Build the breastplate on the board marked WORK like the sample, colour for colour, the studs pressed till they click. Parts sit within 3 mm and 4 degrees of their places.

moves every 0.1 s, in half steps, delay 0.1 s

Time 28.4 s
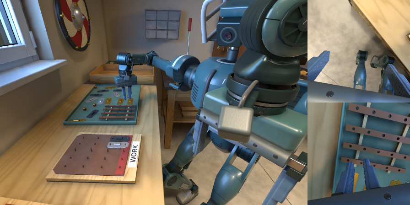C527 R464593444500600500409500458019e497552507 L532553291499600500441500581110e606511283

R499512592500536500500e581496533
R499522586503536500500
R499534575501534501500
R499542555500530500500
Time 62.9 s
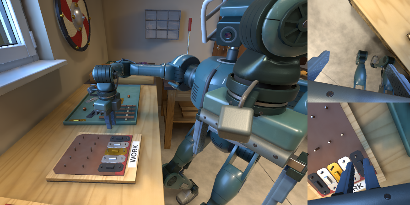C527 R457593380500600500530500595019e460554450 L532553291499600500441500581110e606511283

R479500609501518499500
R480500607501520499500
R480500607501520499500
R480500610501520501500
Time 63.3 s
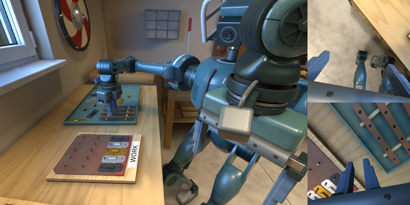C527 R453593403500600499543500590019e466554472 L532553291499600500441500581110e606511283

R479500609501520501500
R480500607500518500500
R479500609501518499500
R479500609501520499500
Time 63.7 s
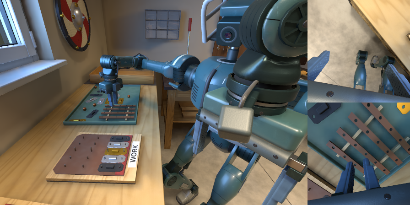C527 R449593426500600499555501583019e478554491 L532553291499600500441500581110e606511283

R479500609500520500500
R480500607500520500500
R479498609501520501500
R479500609501520501500e552498535
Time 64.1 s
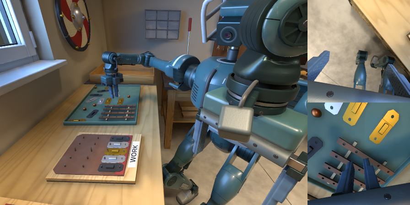C527 R444593449500600499567500574019e491552504 L532553291499600500441500581110e606511283

R479500609500518500500e547504530
R480502610500520500500
R479506609503520500500
R480514605503518500500
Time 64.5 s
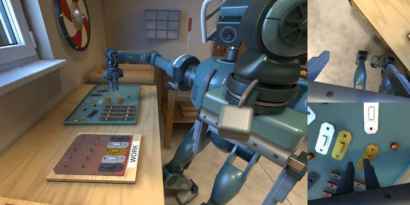C527 R440594473500600499577500564019e502552510 L532553291499600499441500581110e606511283

R480528596500518500500
R484540583500518500500
R490544555501514501500
R496540527501510501500
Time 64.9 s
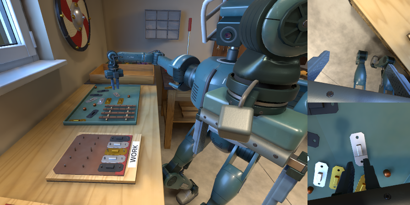C527 R436600492501600499585500553019e507551513 L532553291499600499441500581110e606511283

R499524510
hold
hold
R500500497
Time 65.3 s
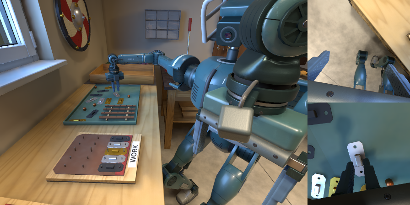C527 R436604494500600500586500551019e508551513 L532553291499600500441500581110e606511283

hold
R500508497
R500516497e497508500
R500522497
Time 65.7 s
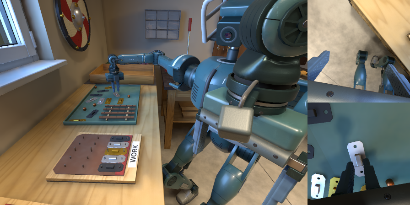C527 R436605493500600500586500551019e508551513 L532553291499600500441500581110e606511283

R499524499
R500520500
R500512500
R500506500
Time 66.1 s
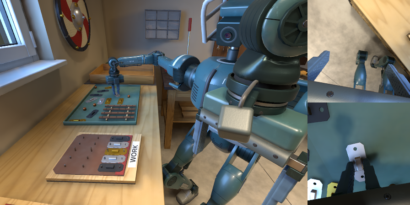C527 R436610493500600500586500551019e508552513 L532553291499600500441500581110e606511283

R500504500
hold
hold
R500500500500500500481
hold
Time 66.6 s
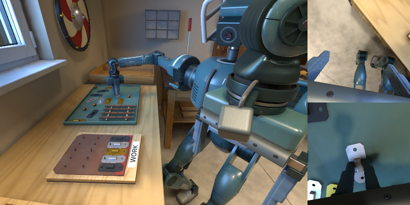C527 R436611493500600500586500551019e508552513 L532553291499600499441500581110e606511283

hold
hold
hold
hold
R500490500
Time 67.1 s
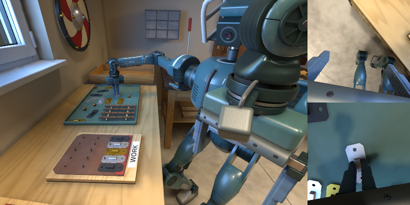C527 R436611493500600500586500551011e508552513 L532553291499600499441500581110e606511283

R500480500
R500468500
R500458497500498500500
R501446482500492500500
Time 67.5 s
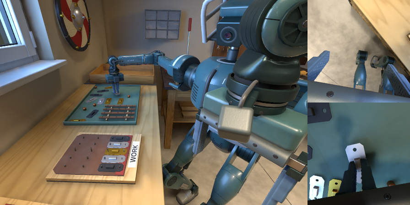C527 R436606493500600500586500551011e508552513 L532553291499600499441500581110e606511283

R504440462500484500500
R509450432500478500500
R513464408501476499500
R513480394501476499500
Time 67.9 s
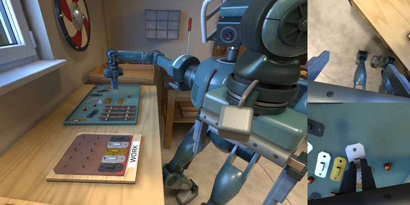C527 R437595483500600500579500561011e506551512 L532553291499600499441500581110e606511283

R513490391499476499500
R513496391499476499500
R514498390499474499500
R514500390500474500500
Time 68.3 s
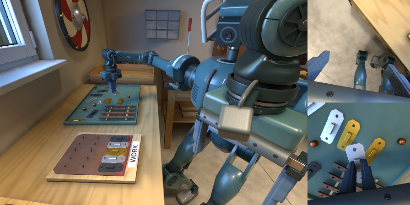C527 R440592460500600501567499574011e498552508 L532553291499600499441500581110e606511283

R516502391500476500500
R513502391499476501500
R513500391497474500500
R514500390499474499500e438500438 Le500500500
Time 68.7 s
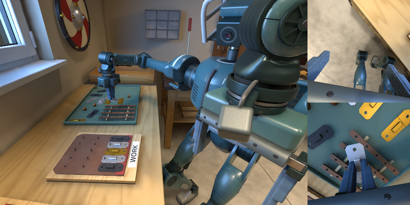C527 R443593434500600500550500586011e482554496 L532553291499600499441500581110e606511283

R514500390500476500500
R513498391500476500500
R513500391499476499500
R513502391499476499500
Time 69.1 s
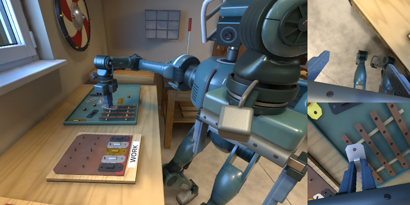C527 R446592413500600500536499593011e472554484 L532553291499600499441500581110e606511283

R514502393499476501500
R513506391499474501500
R513512394499474501500
R511526401500476500500
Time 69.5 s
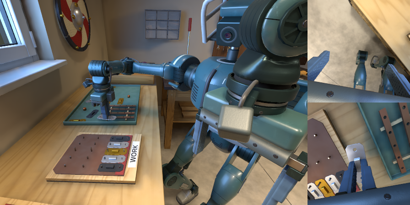C527 R449593390500600500518500598011e463554464 L532553291499600499441500581110e606511283

R510536417500480500500e486504426
R507540445497484500500e493506453
R504536473497488500500e499516482
R500524492e500514494
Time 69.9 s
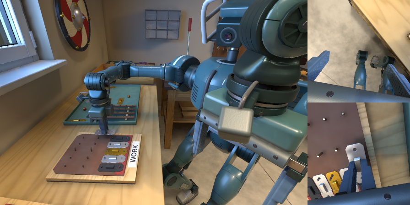C527 R451601375500600500504500600011e460556449 L532554291499600500441500581110e606511284

hold
R500502500
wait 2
R500504500
R499508501
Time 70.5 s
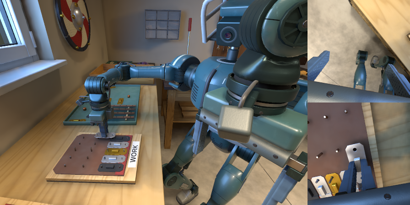C527 R451603374500600500503500600011e460558448 L532553291499600500441500581110e606511283

R499512501
R500514500
R500514500
R500514500
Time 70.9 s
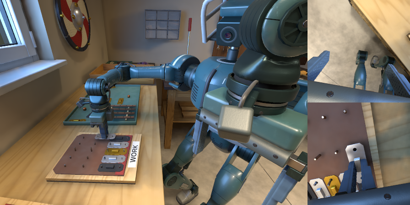C527 R450605374500600500503500600011e460559448 L532553291499600500441500581110e606511283

R500510500
R500506500
hold
hold
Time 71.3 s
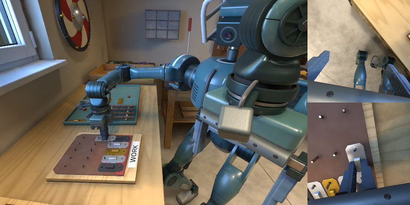C527 R450607374500600500503500600011e460559448 L532553291499600499441500581110e606511283

hold
R500500500500500500510
R500500500500500500508
hold
hold
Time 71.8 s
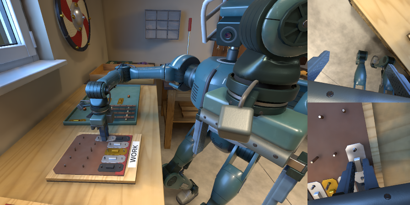C527 R450607374500600500503500600019e460560449 L532553291499600499441500581110e606511283

R500494500
R500486500
R500474500
R500464500
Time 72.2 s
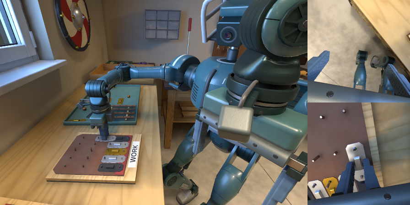C527 R450606375500600500503500600019e460559448 L532553291499600499441500581110e606511283

R500458508500492500500
R499456527500480500500
R499462549500470500500
R499472569500464500500
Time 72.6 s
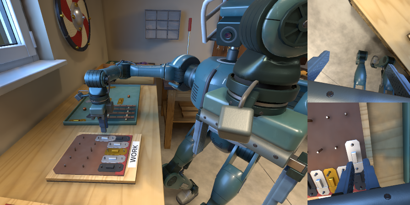C527 R450596380500600500490500600019e460555453 L532553291499600500441500581110e606511283

R499484581500462500500
R497490585500460500500
R499496586500460500500
R499498586500460500500
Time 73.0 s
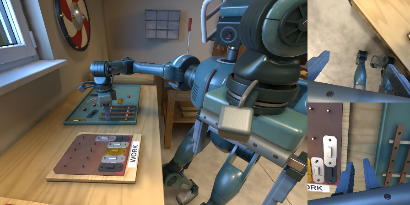C527 R450593395500600499466500594019e463555465 L532553291499600500441500581110e606511283

R499500583500460500500
R497500585501460499500
R497500585501460499500
R499500586500460500500
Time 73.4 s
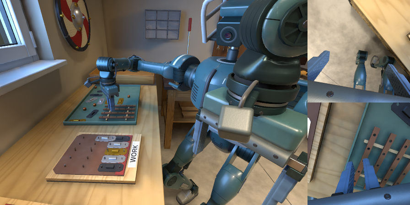C527 R449593416500600500437500578019e473554485 L532553291499600500441500581110e606511283

R497500585500460500500
R497500585500458500500
R499500583500460500500
R499500586500460500500
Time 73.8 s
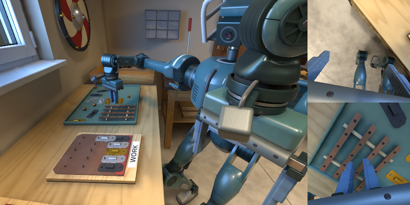C527 R449593431500600500419500559019e481554495 L532553291499600500441500581110e606511283

R499500586500460500500
R497504585500460500500
R497508585500458500500
R497514585500458500500e554502534
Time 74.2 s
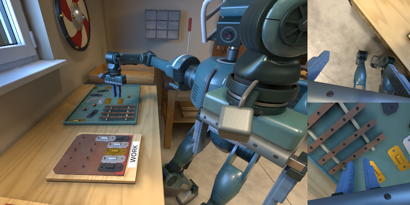C527 R449594450500600500406500533019e494552506 L532553291499600500441500581110e606511283

R497524576500460500500
R499534566500464500500
R499540549501468501500
R499538527501476501500
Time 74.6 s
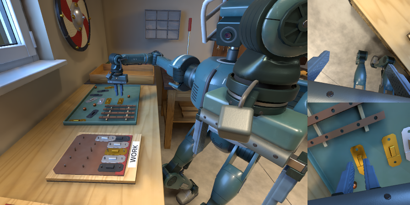C527 R448600465500600500400500506019e505552512 L532553291499600500441500581110e606511283

R500528511500484500500
R500512503
hold
hold
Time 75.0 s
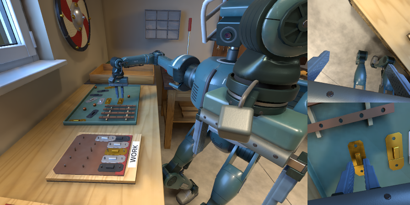C527 R448604468500600500400500496019e508551513 L532553291499600499441500581110e606511283

R499508499
R499516499
R500522500
R501524501
R500520500
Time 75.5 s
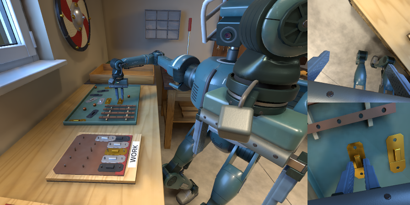C527 R448607467500600500400500496019e507551513 L532553291499600499441500581110e606511283

R500512500
R500506500
R500504500
hold
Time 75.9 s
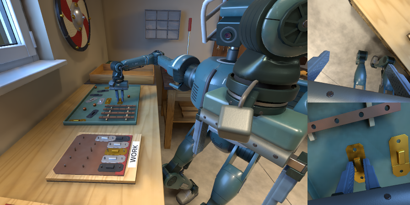C527 R448610467500600500400500496019e507551513 L532553291499600499441500581110e606511283

hold
R500500500500500500481
hold
hold
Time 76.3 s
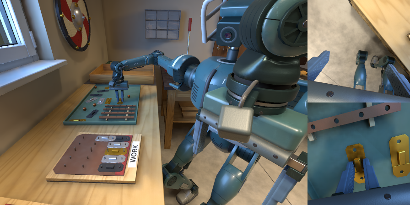C527 R448610467500600500400500496012e507551513 L532553291499600499441500581110e606511283

hold
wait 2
R500492500
R500480500
R500468500
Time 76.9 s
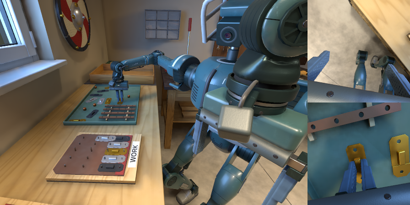C527 R448609467500600500400500496011e508551513 L532553291499600499441500581110e606511283

R500458497500502500500
R500448486500514500500
R500444469500526500500
R501452445501534499500
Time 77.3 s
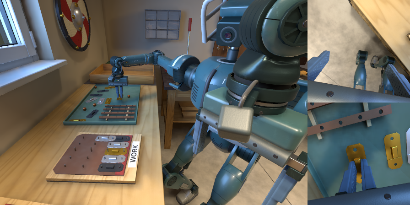C527 R448601466500600500400500501011e507551512 L532553291499600499441500581110e606511283

R501464422501538499500
R501476408500538500500
R503488407500540500500
R502494405500540500500
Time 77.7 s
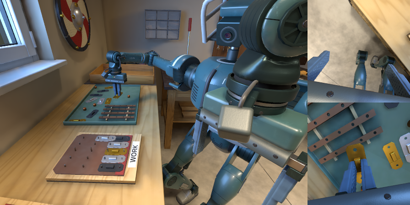C527 R448593452500600500404500526011e497552507 L532553291499600499441500581110e606511283

R502498405500540500500
R502500405500540500500
R503502407500542500500
R503500407500542500500e443500435 Le500500500
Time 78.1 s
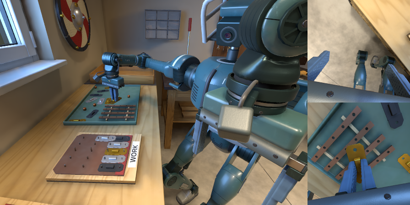C527 R449592431500600500415500553011e482554496 L532553291499600499441500581110e606511283

R502500405500540500500
R502498405500540500500
R502502405500540500500
R500500407499540501500
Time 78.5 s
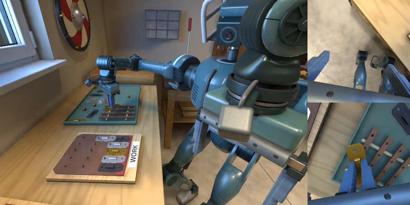C527 R449592411500600501434500576011e470554481 L532553291499600499441500581110e606511283

R502500405499540501500
R502500405500540500500
R502504405500540500500
R502508405500542500500
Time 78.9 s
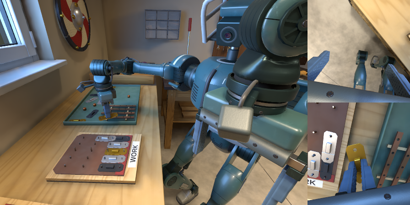C527 R449592391500600500459500591011e463555463 L532553291499600499441500581110e606511283

R501514408499540501500
R501526417499538501500e492500424
R501536431500534500500
R500538455500528500500
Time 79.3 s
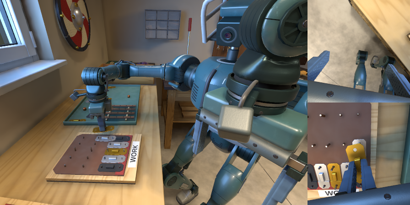C527 R450596372500600500487500599011e460555445 L532553291499600499441500581110e606511283

R500536477500520500500
R499522493499510501500
R501508499
hold
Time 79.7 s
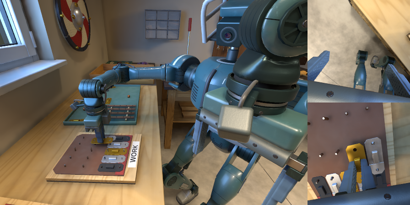C527 R450602365500600500502500600011e460557439 L532553291499600499441500581110e606511284

hold
R500502500
R499504499
hold
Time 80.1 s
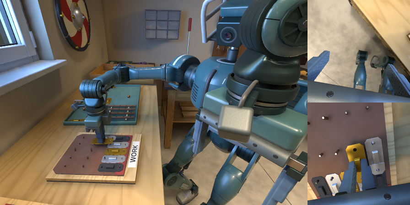C527 R450603365500600500502500600011e460558439 L532553291499600499441500581110e606511283

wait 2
R501502501
R501504501
R499508501
R500512500
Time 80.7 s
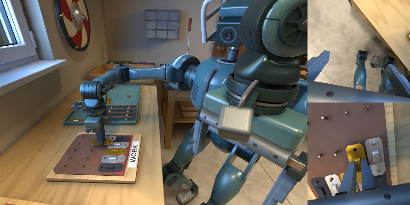C527 R450604365500600500502500600011e460558439 L532553291499600500441500581110e606511283

R500516500
R500514500
R500510500
R500506500
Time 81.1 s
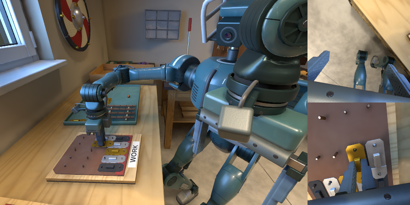C527 R450607365500600500502500600011e460559439 L532553291499600500441500581110e606511283

hold
hold
R500500500500500500510
R500500500500500500508
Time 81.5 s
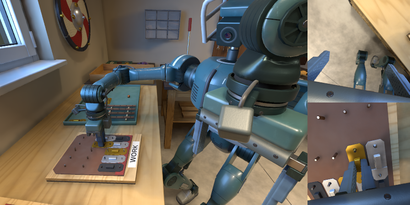C527 R450607365500600500502500600011e460559439 L532553291499600500441500581110e606511283

hold
hold
hold
R500492500
R500482500
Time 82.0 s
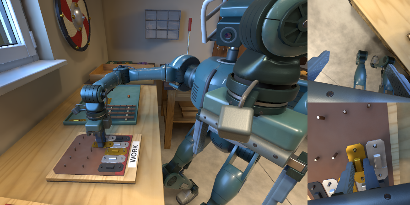C527 R450607365500600500502500600019e460560439 L532553291499600500441500581110e606511283

R500468500
R499460504
R491452525500498500500
R484454552500494500500
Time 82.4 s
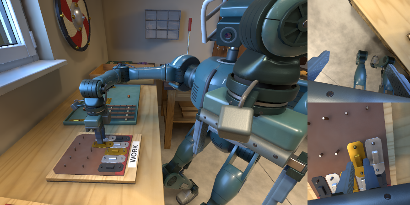C527 R450601366500600500502500600019e460557439 L532553291499600500441500581110e606511283

R477466579500492500500
R472480599500492500500
R470492606501492499500
R469496607501490499500
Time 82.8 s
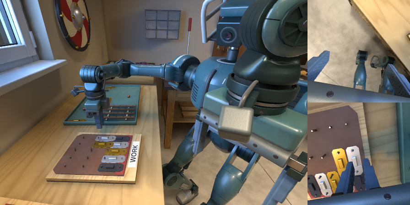C527 R445594381499600499497500600019e460554453 L532553291499600500441500581110e606511283

R469498607500490500500
R469500610500490500500
R469500607500490500500
R467500606500492500500
